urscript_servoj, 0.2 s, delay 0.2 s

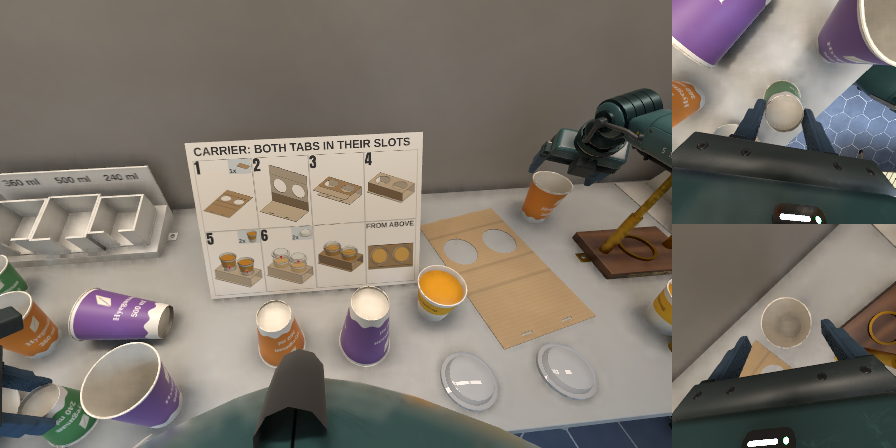R joints 69 59 -69 62 -117 62 36, 608 -544 148, 43 -24 -87, -50 -87 -1, 98. L joints 57 102 -88 129 -97 52 -33, 269 380 80, 10 -18 -98, -86 -51 0, 51. Torso joints 387. Base. Head -6 46. Camera 110 -8 556, 69 -7 -72, -10 -100 0
servoj([1.2064, 1.0275, -1.2092, 1.0889, -2.0442, 1.0866, 0.6323]) # right
rq_move(27) # right
servoj([0.9903, 1.7839, -1.5367, 2.2516, -1.6979, 0.9037, -0.5777]) # left
rq_move(136) # left
set_torso([0.387])
set_base([0.000, 0.000, 0.0000])
set_head([-0.0991, 0.8004])

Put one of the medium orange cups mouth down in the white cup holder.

rq_move(148) # left
